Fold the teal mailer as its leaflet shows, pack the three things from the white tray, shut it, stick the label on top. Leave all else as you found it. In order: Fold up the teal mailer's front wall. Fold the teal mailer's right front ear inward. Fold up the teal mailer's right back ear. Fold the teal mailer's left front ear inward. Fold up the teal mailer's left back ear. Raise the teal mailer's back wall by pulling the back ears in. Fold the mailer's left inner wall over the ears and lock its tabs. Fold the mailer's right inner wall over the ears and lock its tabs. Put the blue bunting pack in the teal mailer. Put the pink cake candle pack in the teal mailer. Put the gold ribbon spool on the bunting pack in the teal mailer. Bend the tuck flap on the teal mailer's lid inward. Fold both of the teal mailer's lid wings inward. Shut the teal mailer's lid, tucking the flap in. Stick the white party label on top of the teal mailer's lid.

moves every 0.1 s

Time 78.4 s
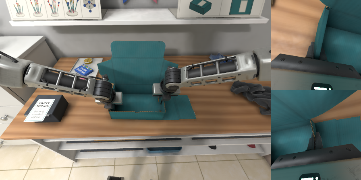C547 R532617345499592538600500501002e588529297 L472622338501592540600500498013e409538304 E504548

L498501503e501498501
R500496500500500500538 Le501498501
R500490497
R501482493499501500500 L499502502502500500497
R505473489497503500500
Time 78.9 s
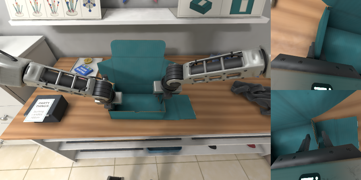C547 R532611343500593537600500501040e590526296 L472621338501591541600500498009e409537304 E504548

R512468486495503500500e515477489
R527477488491502500500e522482484
R542492491488501500493e528494480
R549505495487500500500e526502481
R549512496487500500480e522506483 L500502502
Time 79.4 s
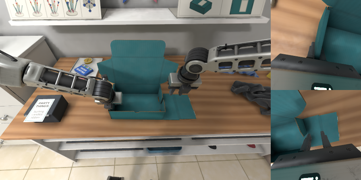C547 R549603337501598521600500498033e602520287 L471622338501591541600500499009e409537304 E504548

R546519497489500500500e517509486
R544525498491500500488
R542527499492500500500
R538525500492500500494
R529520500494500500500
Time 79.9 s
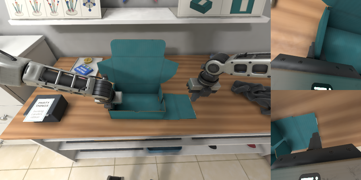C547 R572614336500600503600500498000e609526282 L472621338500591541600500499009e409537304 E504548

R519513500497500500500
R510507500498500499500
R505504500
hold
R501501500500500500500
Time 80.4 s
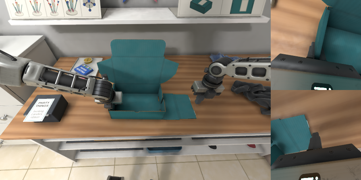C547 R578618336500600500600500498000e609529281 L472621338501591541600500499009e409537304 E504548

hold
hold
hold
hold
R498510501 L499502502502500496500
R496518501 L499502502502500493500
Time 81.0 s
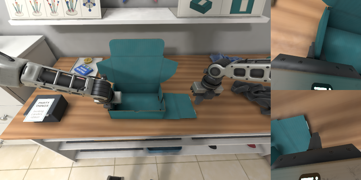C547 R577621336500600500600500498000e609529282 L471621338504591541600496499009e408537303 E504548

R492514501e493504507 L499502502502500495500
R489503501
R490491501
R492485500
R489480500 L500502502502500501500
